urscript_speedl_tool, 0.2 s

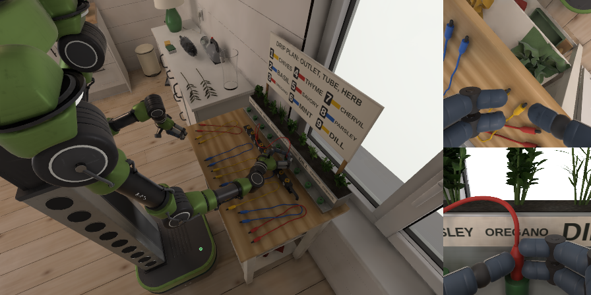R 239 790 597, 92 6 38, 38 -9 -92, 4, tips 0 -11 126, 12 10 129, -12 10 130. L -268 765 718, 49 87 -3, -76 44 48, 18, tips 0 18 129, 12 -17 131, -12 -17 131. Base. Camera 1608, -7 77 64, 100 9 0

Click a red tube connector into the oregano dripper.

speedl(in_tool([-0.001, 0.000, 0.002, 0.00, 0.00, 0.00]), a=5) # right
rq_move(230) # right
set_thumb([0.000, -0.081, 0.040]) # right
set_index([0.000, 0.070, 0.025]) # right
set_middle([0.000, 0.075, 0.025]) # right
speedl(in_tool([-0.001, -0.001, 0.001, 0.00, 0.00, 0.00]), a=5) # left
rq_move(217) # left
set_thumb([0.000, 0.000, 0.000]) # left
set_index([0.000, 0.000, 0.000]) # left
set_middle([0.000, 0.000, 0.000]) # left
set_base([0.000, 0.000, 0.00])
